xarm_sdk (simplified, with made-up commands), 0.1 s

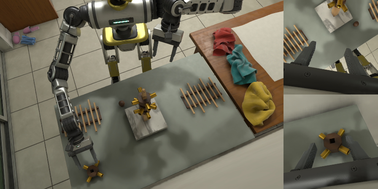R 704 -244 77, 78 20 -59, 24 -97 0, 68. L 338 162 341, 32 -18 -93, -50 -86 0, 66. Base. Camera 810 37 1005, -42 2 -91, 12 99 -4
right.set_servo_cartesian([703.7, -244.1, 76.5, -179.6, -53.8, 13.8])
right.set_gripper_position(526)
left.set_servo_cartesian([337.9, 162.3, 341.5, -179.8, -21.9, -30.3])
left.set_gripper_position(513)
base.move(0.0, 0.0, 0.0)

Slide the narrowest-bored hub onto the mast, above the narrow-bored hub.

right.set_servo_cartesian([709.3, -242.0, 66.0, -180.0, -53.9, 14.2])
left.set_servo_cartesian([338.0, 162.4, 341.5, -179.8, -21.9, -30.3])
